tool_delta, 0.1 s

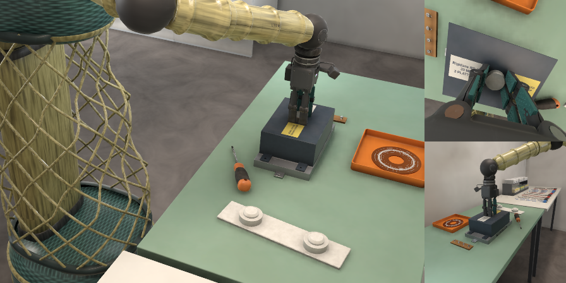R 256 771 1343, 1 100 0, -39 0 -92, 36. Camera 1701, 2 54 84, 100 -3 0

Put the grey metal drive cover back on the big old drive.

R500500500500500500524
